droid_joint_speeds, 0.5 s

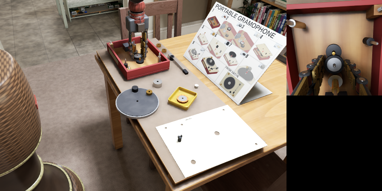R joints -12 38 30 72 0 39 102, 681 137 80, 0 0 -100, -100 1 0, 47. Torso joints 254. Base. Camera 294 -766 658, 32 69 -65, 91 -42 0

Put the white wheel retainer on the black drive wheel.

[0.00, -0.01, 0.00, 0.01, 0.00, 0.01, 0.00, 0.55, 0.000, 0.000, 0.000, 0.000]
